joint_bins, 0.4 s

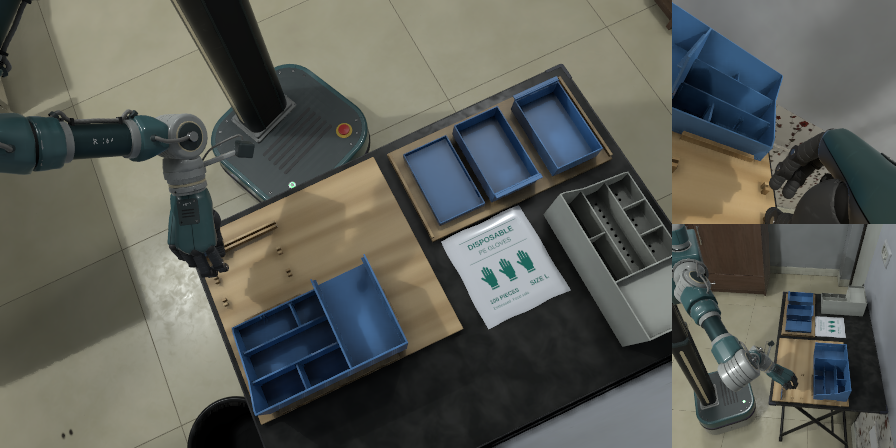R joints 54 74 -121 119 -14 -81 141, 352 -384 80, 25 -20 -95, 69 -65 32, 15, tips 15 32 124, 24 62 125, 6 62 125, -10 40 66, -22 39 60. Torso joints 783. Base. Camera 722 -353 1004, -27 15 -95, 73 67 -10

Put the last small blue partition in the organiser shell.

119 151 116 133 81 161 103 40 128 128 128 128 128 128 128 128 128 128 128 128 128 128 128 128 128 128 128
